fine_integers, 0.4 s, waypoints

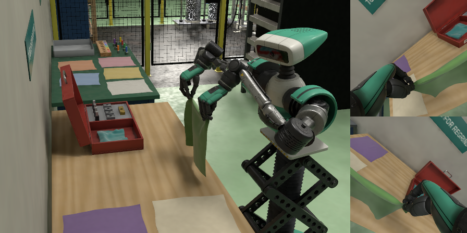R 447 -107 304, 1 -1 -100, 100 -2 1, 0, tips 15 36 126, 23 48 125, 6 48 125, -10 43 56, -22 42 51. L 448 123 301, 0 0 -100, -100 2 0, 0, tips 21 -44 124, 22 -56 127, 5 -35 117, -10 -43 56, -22 -42 51. Base. Camera 978 1469 951, -26 -87 -41, -96 28 2
44719,-10717,30399,22332,21921,18,0,1546,3634,12565,2283,4844,12513,597,4810,12496,-1045,4262,5592,-2187,4181,5114,44826,12257,30125,21967,-22378,9,0,2060,-4416,12371,2151,-5559,12683,474,-3495,11714,-987,-4317,5607,-2169,-4190,5104,0,0,0

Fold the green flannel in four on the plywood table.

44669,-10701,30438,22378,21968,102,60,1944,7226,10874,1890,3269,11786,473,3434,11601,-1067,4297,5569,-2144,4179,5116,44860,12250,30112,21964,-22375,3,0,1956,-7234,10859,1931,-3434,11751,447,-3417,11742,-999,-4343,5597,-2098,-4104,5170,2,-1,1
